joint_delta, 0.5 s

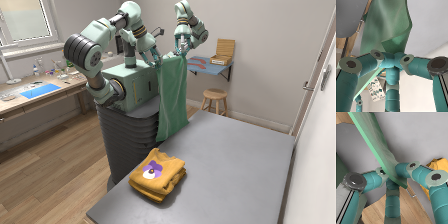R joints 144 33 -72 118 -76 103 -53, 248 -49 1213, 25 34 -91, 52 -84 -17, 0, tips 0 -5 147, 10 7 146, -4 4 148. L joints 141 54 -68 119 -80 120 106, 248 180 1214, 25 -37 -90, 52 83 -20, 1, tips 0 9 144, 5 0 141, -10 -4 143. Torso joints 251. Base. Camera 819 -759 1483, -51 70 -50, 82 58 -2

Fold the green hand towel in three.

R471502505509523492508536t500526482i470481475m533479469 L476504500510525495507512t500482489i479508484m524513483 B500500500
